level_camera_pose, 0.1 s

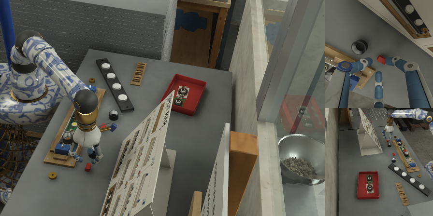R -158 1053 934, 0 100 0, -10 0 -100, 35, tips 0 -25 146, 22 13 146, -22 12 146. Base. Camera 1110, 6 65 76, 100 -10 0
R461763483500600500490500400035t500500500i500500500m500500500 B500500500

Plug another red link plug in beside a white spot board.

R461765483500600500486500401034i500500499
